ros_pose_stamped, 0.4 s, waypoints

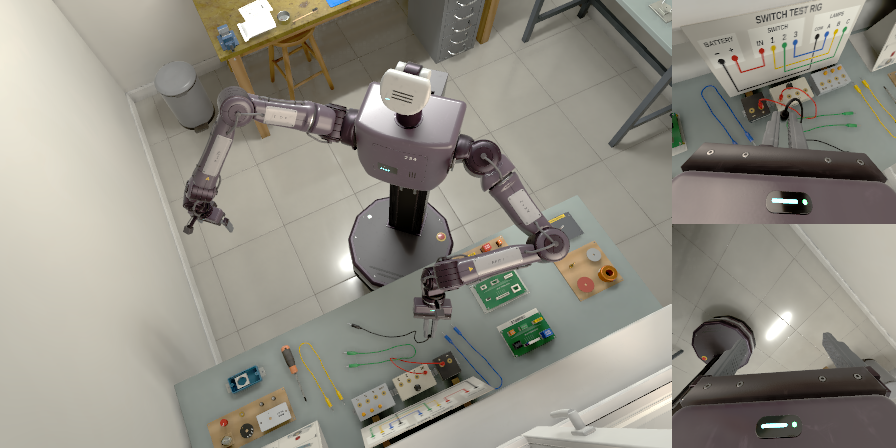R 403 -592 211, 0 0 -100, 0 -100 0, 110. L 537 225 218, 62 15 -77, 28 -96 4, 11. Base. Camera 831 162 1729, -34 -21 -92, -33 94 -9
right_pose: {position: {x: 0.4030, y: -0.5917, z: 0.2112}, orientation: {x: -1.000, y: 0.000, z: 0.001, w: 0.001}}
right_gripper: {position: 0.1100}
left_pose: {position: {x: 0.5374, y: 0.2247, z: 0.2176}, orientation: {x: -0.929, y: -0.140, z: -0.341, w: 0.029}}
left_gripper: {position: 0.0109}
base: {forward: 0.0000, left: 0.0000, turn_left: 0.000}

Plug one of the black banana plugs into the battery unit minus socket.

left_pose: {position: {x: 0.5620, y: 0.3067, z: 0.1731}, orientation: {x: -0.877, y: -0.291, z: -0.366, w: 0.111}}
left_gripper: {position: 0.0000}
